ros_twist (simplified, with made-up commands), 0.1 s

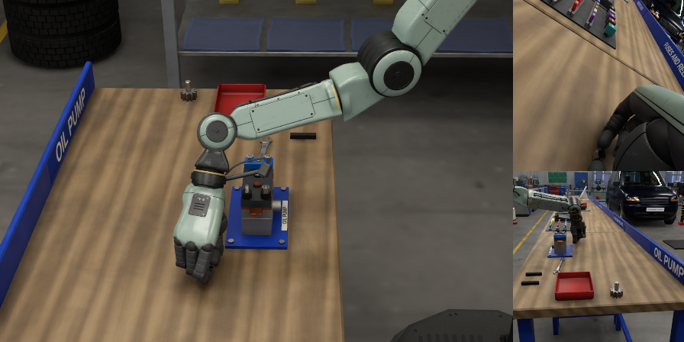R 639 283 818, 0 0 -100, 25 97 0, 8, tips 22 37 128, 24 75 130, 8 52 89, -13 48 79. Base. Camera 471 1494 1859, 5 -83 -56, -100 -5 -2

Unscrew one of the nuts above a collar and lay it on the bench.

twist: {linear: {x: 0.003, y: 0.001, z: 0.115}, angular: {x: 0.00, y: 0.00, z: 0.00}}
gripper: {position: 0.009}
thumb: {thumb_x: 0.000, thumb_y: 0.000, thumb_z: 0.000}
index: {index_x: 0.000, index_y: 0.000, index_z: 0.000}
middle: {middle_x: 0.000, middle_y: 0.000, middle_z: 0.000}
ring: {ring_x: 0.000, ring_y: 0.000, ring_z: 0.000}
cmd_vel: {linear: {x: 0.000, y: 0.000}, angular: {z: 0.00}}
